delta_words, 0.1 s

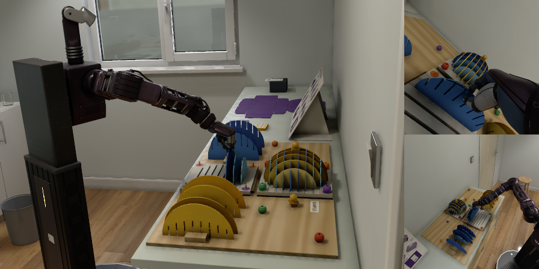R 64 551 1565, 13 99 -2, 97 -14 -20, 0, tips 18 33 103, 18 44 104, 5 33 54, -8 32 49, -18 32 46. Base. Camera 683, -2 30 95, 100 6 0

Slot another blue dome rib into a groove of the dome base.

R down 5 near 1 tipnear 1t500508497i499493497m500500500r500500500l500500500 B500500500
